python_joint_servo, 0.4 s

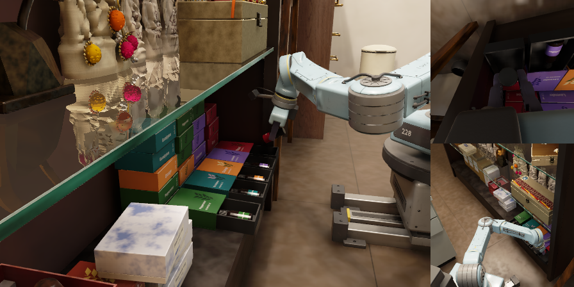R joints -22 102 -90 121 80 100 85, 461 -260 93, 15 -25 -96, 57 81 -12, 23. Torso joints 15. Base. Camera 983 710 417, -32 -90 -31, -94 33 0
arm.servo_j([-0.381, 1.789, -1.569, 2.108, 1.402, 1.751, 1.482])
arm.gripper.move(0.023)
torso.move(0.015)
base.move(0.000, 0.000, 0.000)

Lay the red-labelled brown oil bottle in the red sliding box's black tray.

arm.servo_j([-0.362, 1.777, -1.529, 2.072, 1.432, 1.691, 1.509])
arm.gripper.move(0.000)
torso.move(0.014)
